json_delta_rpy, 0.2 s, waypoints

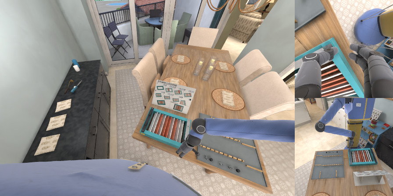R 419 -169 93, 0 -1 -100, -86 52 -1, 33, tips 0 -29 177, 15 26 178, -15 26 178. Base. Camera 129 20 976, 61 23 -76, 35 -94 -1

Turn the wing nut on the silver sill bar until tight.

{"arm": {"position": {"x": 21.1, "y": 11.4, "z": 0.4}, "rotation": {"roll": 0.0, "pitch": 0.1, "yaw": 0.1}, "grip": 0.20, "thumb": {"thumb_x": 0.0, "thumb_y": 2.7, "thumb_z": 0.1}, "index": {"index_x": 0.0, "index_y": 0.5, "index_z": 0.0}, "middle": {"middle_x": 0.0, "middle_y": -0.5, "middle_z": 0.1}}}
